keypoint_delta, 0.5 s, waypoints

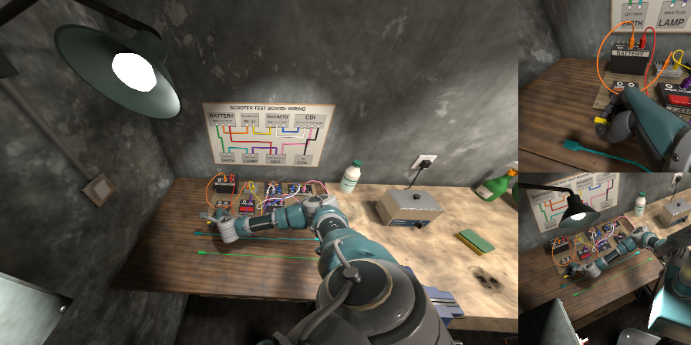R -224 701 448, -61 79 8, 13 0 99, 4, tips 15 33 125, 15 61 126, 6 44 74, -10 40 66, -21 40 60. Base. Camera 718, 0 66 75, 100 0 0

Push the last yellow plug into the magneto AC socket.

R500500500501500505500500496t500506500i501494500r500500500l500500500 B500500500
